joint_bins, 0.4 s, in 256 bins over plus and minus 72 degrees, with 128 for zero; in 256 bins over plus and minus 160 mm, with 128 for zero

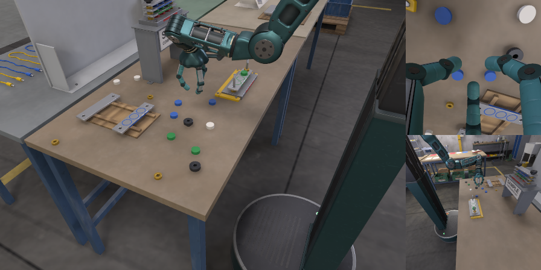R joints -7 20 80 -41 -107 -84, 479 -24 908, 0 -1 -100, 16 99 -1, 36, tips 0 -27 152, 23 13 153, -23 13 153. Torso joints 804. Base. Camera 45 763 1442, 35 -68 -65, -90 -45 -2

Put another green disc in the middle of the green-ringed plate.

105 134 116 129 128 136 62 128 128 128 128 128 128 128 128 128 128 128 128 128
